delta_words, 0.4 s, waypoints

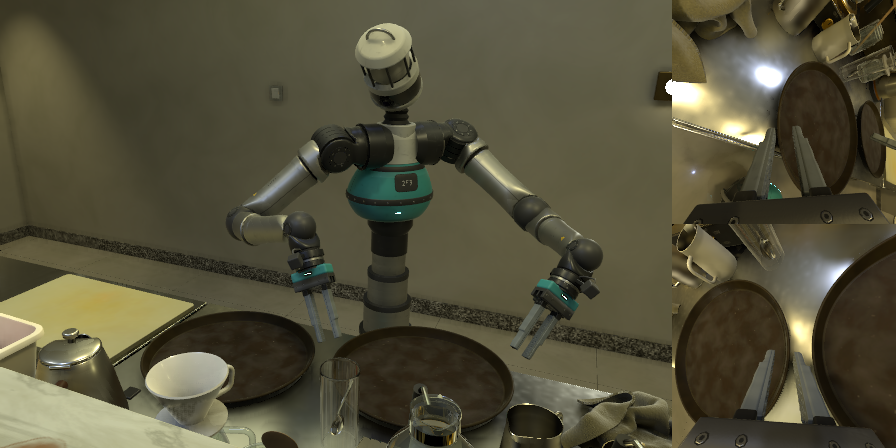R -10 555 985, 28 84 -47, -88 41 22, 26. L 372 560 947, -59 71 -38, -76 -65 -4, 23. Camera 629, 0 31 95, 100 -1 0

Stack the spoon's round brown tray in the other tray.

R down 17 away 2 tipaway 0 L left 1 down 14 tipaway 0
